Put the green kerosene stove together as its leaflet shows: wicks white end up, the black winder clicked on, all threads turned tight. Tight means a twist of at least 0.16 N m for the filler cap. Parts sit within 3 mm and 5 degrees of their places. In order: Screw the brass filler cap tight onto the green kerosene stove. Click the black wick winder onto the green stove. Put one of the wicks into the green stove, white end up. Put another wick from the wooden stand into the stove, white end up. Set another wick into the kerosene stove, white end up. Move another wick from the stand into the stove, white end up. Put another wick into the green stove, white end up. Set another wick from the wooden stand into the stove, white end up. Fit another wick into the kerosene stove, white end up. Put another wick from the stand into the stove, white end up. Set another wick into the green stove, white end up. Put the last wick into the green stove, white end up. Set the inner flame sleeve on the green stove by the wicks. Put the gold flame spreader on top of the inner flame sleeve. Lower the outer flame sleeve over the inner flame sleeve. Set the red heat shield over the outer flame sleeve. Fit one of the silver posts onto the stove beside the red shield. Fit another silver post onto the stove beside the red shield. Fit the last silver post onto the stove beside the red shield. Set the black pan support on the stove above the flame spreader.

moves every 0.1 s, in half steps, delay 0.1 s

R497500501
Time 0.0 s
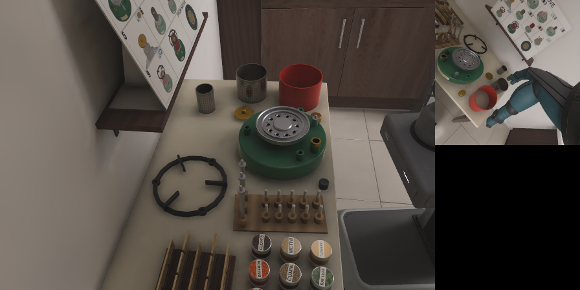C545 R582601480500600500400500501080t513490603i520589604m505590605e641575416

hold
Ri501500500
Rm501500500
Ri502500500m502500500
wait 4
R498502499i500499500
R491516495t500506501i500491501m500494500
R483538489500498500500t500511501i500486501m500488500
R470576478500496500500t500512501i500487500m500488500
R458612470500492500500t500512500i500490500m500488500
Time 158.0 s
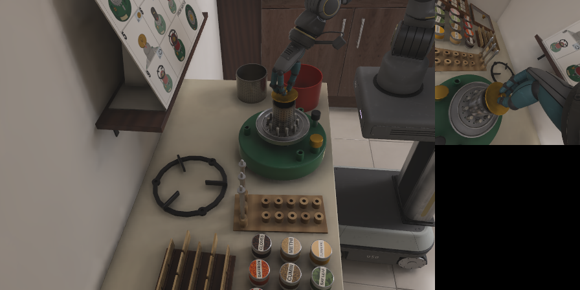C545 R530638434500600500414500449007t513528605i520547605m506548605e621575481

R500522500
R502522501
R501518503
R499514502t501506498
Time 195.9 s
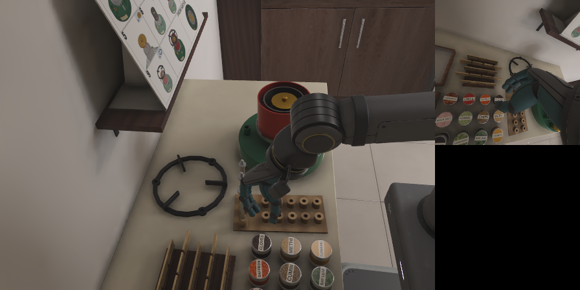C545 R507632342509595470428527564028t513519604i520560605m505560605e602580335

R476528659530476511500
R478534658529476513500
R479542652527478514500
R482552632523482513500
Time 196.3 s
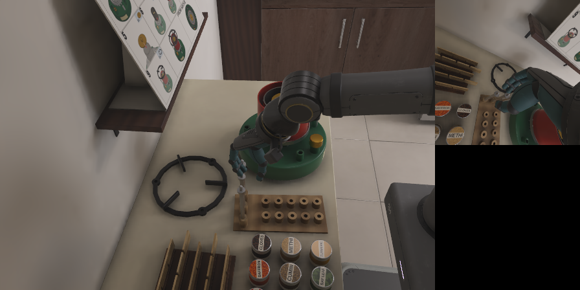C545 R503636368506599487418513556028t513519604i520560605m505560605e599578342

R484558607517488511500
R491556571512492507500
R494546540509496505500
R496528516
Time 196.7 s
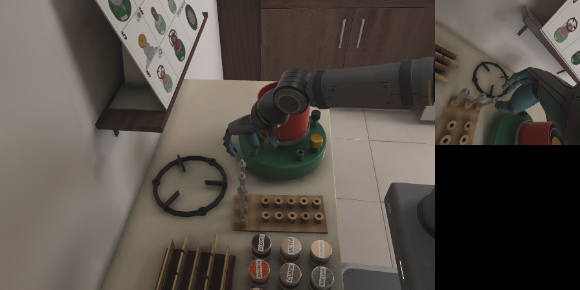C545 R501645388501600498413502550028t513519604i520560605m505560605e594579347

R499514504
R499504502
hold
hold
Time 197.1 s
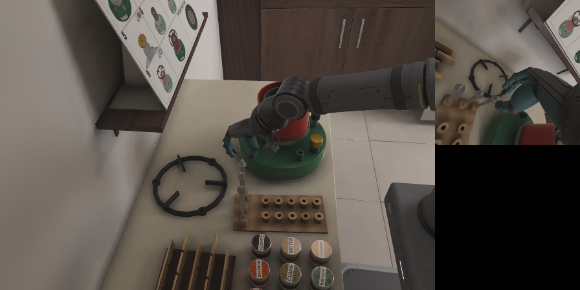C545 R500649390500600500413500549028t513519604i520560605m505560605e592579347

R499510502500498500500
R499520502
R499532502
R499536502
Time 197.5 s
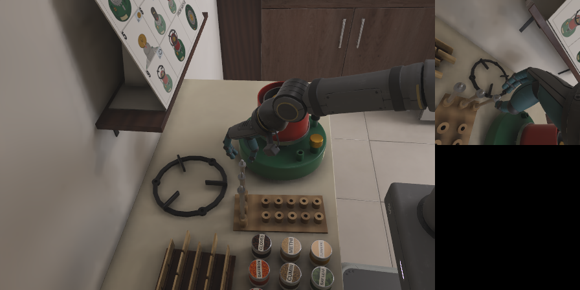C545 R500651390500600500412500548028t513519604i520560605m505560605e592579347

R499532502498500499500
R499524502
hold
hold
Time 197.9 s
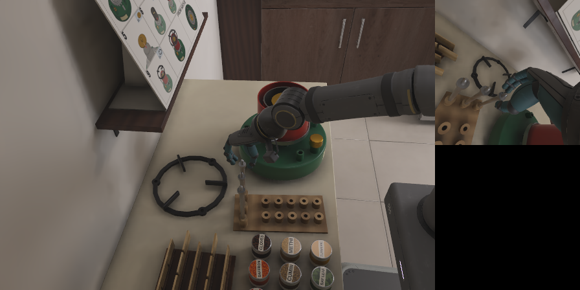C545 R500656390500600500412500548028t513519604i520560605m505560605e590580348

R500502500
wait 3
R499500502t500503500i500497500m500497500
R499502502t500505500i500495500m500495500
Rm500495500
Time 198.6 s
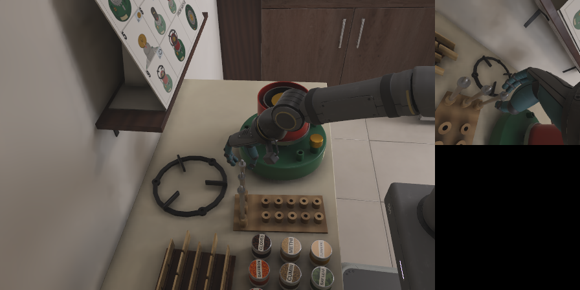C545 R500656390500600500412500548027t513519604i520559605m505559605e590580348

Rt500504500i500495500m500495500
Rt500503500i500495500m500495500
Rt500503500i500495500m500495500
Rt499503500i500495500m500495500
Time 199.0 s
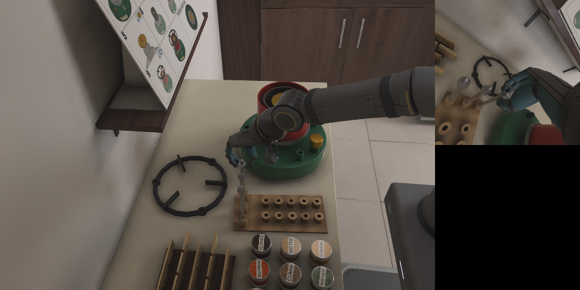C545 R500657390500600500412500548016t513524604i520553605m505553605e590580348

Rt499499500i500495500m500499500
Rt500503499i500499499m500498499
Rt501508498i500498499m500497498
Rt501513496i499497498m500495497
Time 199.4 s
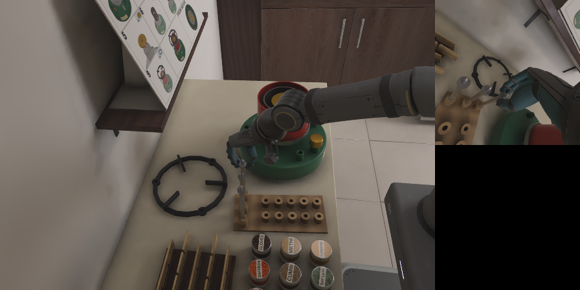C545 R500657390500600500412500548013t513524605i520549606m505550606e590580348

hold
Rt501511497i499495498m500495498
hold
R501492503m499494498
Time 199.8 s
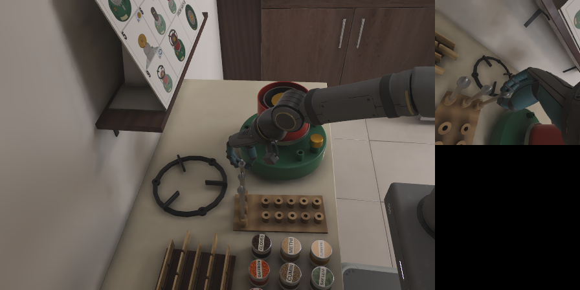C545 R500657390500600500412500548011t513526604i520550605m506550605e590580348

R501478503
R499460502e513496494
R500440500
R499430508500504500500
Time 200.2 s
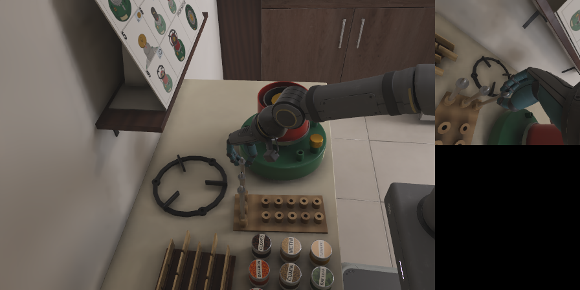C545 R500654390500600500412500548011t513526604i520550605m505550605e591580348

R503430522500514500500
R506434549500530500500
R509436580501548498500
R511438604501564498500
